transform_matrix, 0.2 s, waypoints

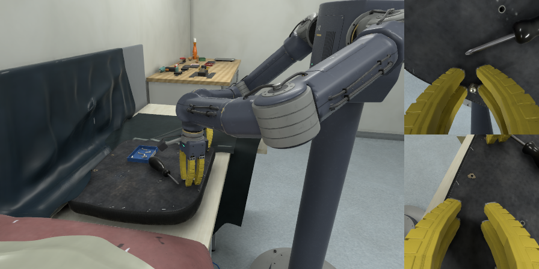R 521 3 95, 1 77 -64, 100 1 2, 31. L 558 211 83, 5 3 -100, 35 -94 -1, 15. Camera 548 957 563, -3 -92 -39, -100 3 1
right matrix: -0.025 1.000 0.009 0.521 0.639 0.009 0.769 0.003 0.769 0.025 -0.639 0.095; gripper: 0.031
left matrix: 0.935 0.352 0.049 0.558 0.351 -0.936 0.026 0.211 0.055 -0.007 -0.998 0.083; gripper: 0.015

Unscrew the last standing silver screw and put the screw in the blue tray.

right matrix: -0.016 1.000 0.004 0.521 0.640 0.007 0.768 0.003 0.768 0.015 -0.640 0.089; gripper: 0.030
left matrix: 0.821 -0.569 0.046 0.556 -0.568 -0.822 -0.026 0.197 0.053 -0.005 -0.999 0.083; gripper: 0.014
